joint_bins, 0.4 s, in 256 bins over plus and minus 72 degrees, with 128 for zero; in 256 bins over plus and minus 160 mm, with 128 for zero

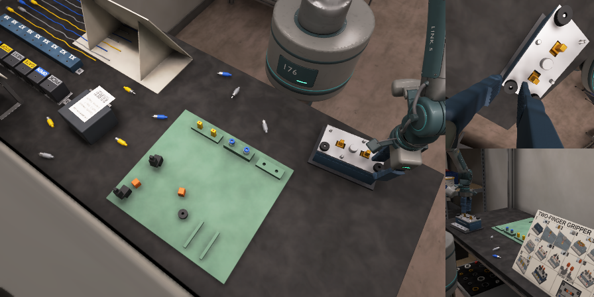R joints -39 36 101 3 50 -77, 432 341 94, -13 -4 -99, -90 -40 14, 33. Torso joints 220. Base. Camera 948 195 810, -41 -27 -87, -53 85 -1

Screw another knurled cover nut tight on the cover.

125 128 129 114 124 58 95 128 128 128 128
